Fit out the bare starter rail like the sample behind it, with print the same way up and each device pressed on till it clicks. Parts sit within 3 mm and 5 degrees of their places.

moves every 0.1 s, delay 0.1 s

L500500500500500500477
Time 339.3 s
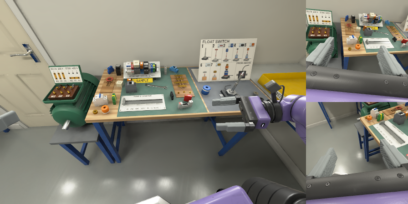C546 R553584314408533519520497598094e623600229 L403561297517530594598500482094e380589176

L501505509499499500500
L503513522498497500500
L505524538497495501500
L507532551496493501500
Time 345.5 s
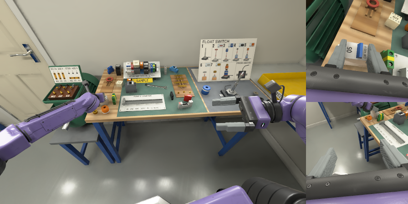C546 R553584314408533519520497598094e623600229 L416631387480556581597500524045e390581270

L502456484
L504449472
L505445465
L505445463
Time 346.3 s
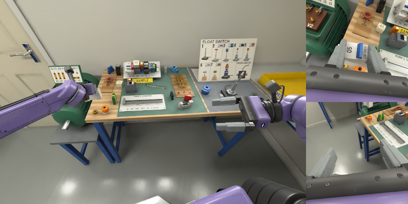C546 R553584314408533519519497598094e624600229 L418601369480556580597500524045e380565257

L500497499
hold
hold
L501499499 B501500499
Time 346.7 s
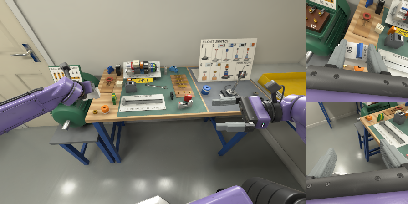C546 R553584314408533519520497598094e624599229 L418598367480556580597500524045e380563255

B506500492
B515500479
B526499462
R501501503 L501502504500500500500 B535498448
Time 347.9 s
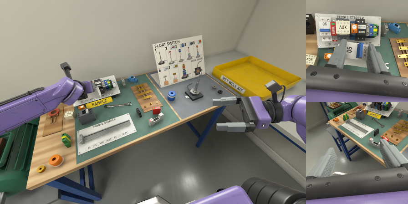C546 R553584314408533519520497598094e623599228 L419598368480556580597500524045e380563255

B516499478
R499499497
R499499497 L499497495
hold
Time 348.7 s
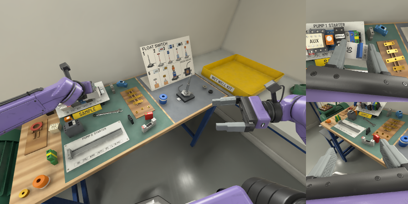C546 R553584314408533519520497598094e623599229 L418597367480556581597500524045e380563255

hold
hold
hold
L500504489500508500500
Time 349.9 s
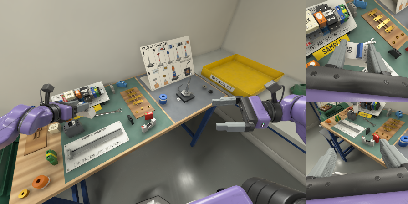C546 R553584314408533519519497598094e623599229 L417607343525557579595500470045e367572224

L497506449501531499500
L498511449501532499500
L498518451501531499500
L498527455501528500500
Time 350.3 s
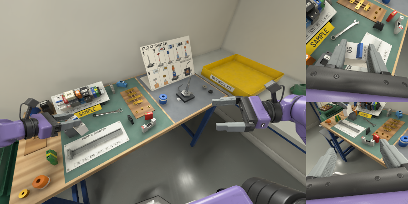C546 R553584314408533519519497598094e624599229 L416610325553556563577500436045e367575208

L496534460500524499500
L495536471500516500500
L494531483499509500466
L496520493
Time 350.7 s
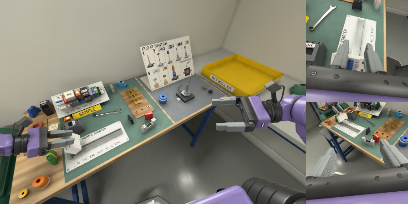C546 R553584314408533519520497598094e623599229 L415621310570555545554501416035e368577203

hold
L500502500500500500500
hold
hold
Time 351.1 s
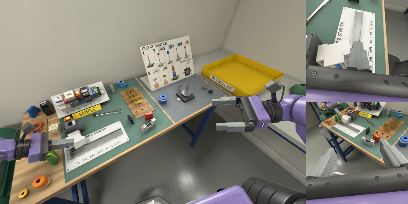C546 R553584314408533519520497598094e623599229 L414626308571556543551500414000e368578203

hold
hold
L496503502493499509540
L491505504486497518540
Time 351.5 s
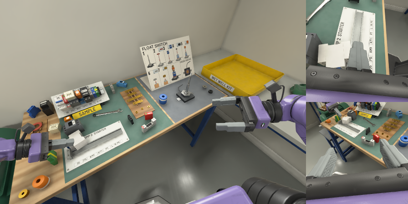C546 R553584314408533519520497598094e624599229 L414626308571556543552500414000e368578203

L486506506481496523540
L485507506480495524525
L484506506479494524500
L484505505478493524500
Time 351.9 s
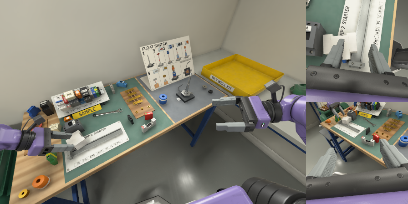C546 R553584314408533519520497598094e623599229 L410629310553579531555496417056e367576211

L484504504477493523500
L485504504476493522500
L486504503475493521500
L487503503477494519500
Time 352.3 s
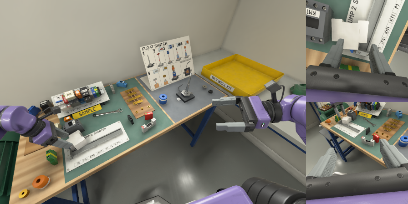C546 R553584314408533519520497598094e623599229 L404630312525596509564490424056e368570226

L491502501484496513500
hold
L499500499
hold
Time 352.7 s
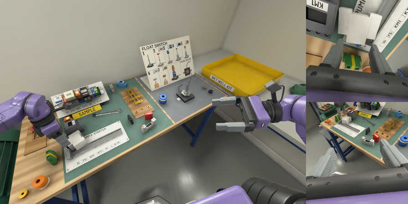C546 R553584314408533519520497598094e623599229 L400631312508599488571486431056e371565239

hold
L500507500501500500500
L500515499501500501500
L500521499
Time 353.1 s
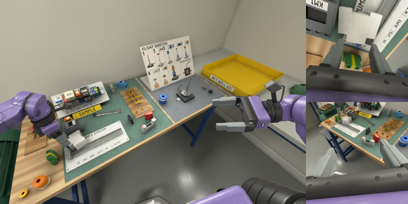C546 R553584314408533519520497598094e623599229 L400632312508599489571486431056e371565239

L500522499
L501517500
L500510500500500500460
L500504500500500500460
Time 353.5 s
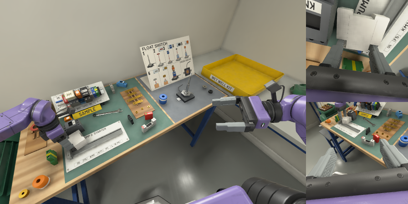C546 R553584314408533519520497598094e624599229 L400639312507599489571487431056e371567240

L500501500501500500460
L500500500500500500490
L501498500500501500490
L508489501501502501490
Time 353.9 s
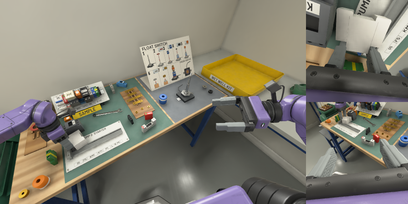C546 R553584314408533519520497598094e623599229 L400640312507599489571488431045e371568240

L518478504502504501500
L539476508504509502500
L556481512506513503500e511494524
L567488514508516503500e514495529
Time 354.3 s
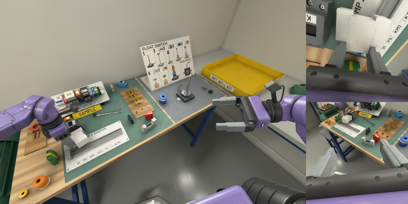C546 R553584314408533519520497598094e624599230 L406635313505599491568490427045e373565242

L565493513507515502500
L547504509505511501500
L527514505503506500500
L510515502
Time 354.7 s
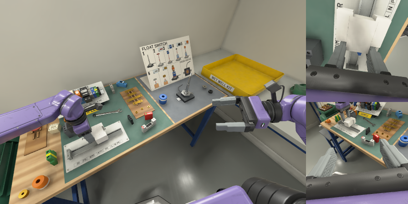C546 R553584314408533519520497598094e623599229 L430633318500600499552499415045e379564254

hold
hold
hold
hold
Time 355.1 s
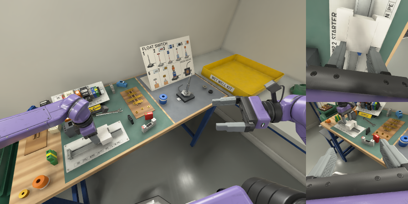C546 R553584314408533519520497598094e624599229 L432636319500600500552500414045e379565255

L500503500501500501500
L500506500502501501500
L500508500
L500506500501500500500
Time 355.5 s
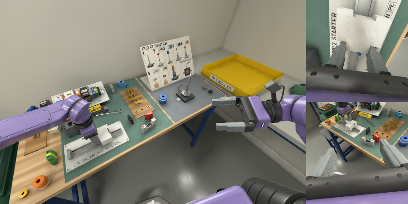C546 R553584314408533519520497598094e623599229 L432637319499600501551501414045e379565255

L500504500
hold
hold
hold
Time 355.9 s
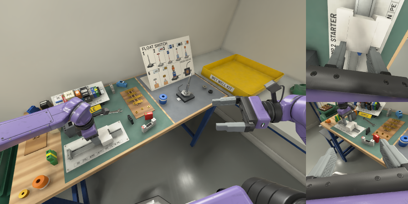C546 R553584314408533519520497598094e623599229 L432639319499600502551502414045e379566255

L500500500500500500519
hold
hold
hold
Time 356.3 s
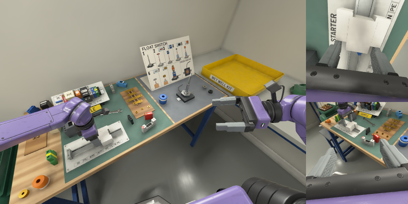C546 R553584314408533519520497598094e623599229 L432639319499600502551502414064e379566255

L500497500
L500485500501500499500
L501474500502500497500
L503475502508500488500
L506485503513501478531
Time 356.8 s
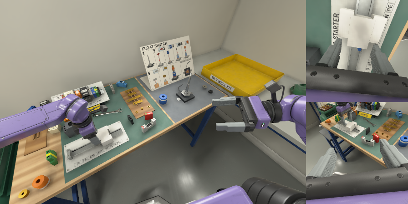C546 R553584314408533519520497598094e623599229 L432633319502600504551502414064e378564254

L506494504517500470500
L507497504518501467500
L507497504518501467500
L508496503519501467500
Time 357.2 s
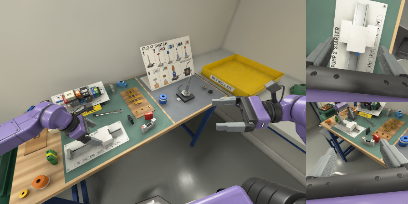C546 R553584314408533519519497598094e624599229 L435630320537590523551501414094e371572239

L507495503519500467500
L505495503517500469500
L501497503512499479500
hold
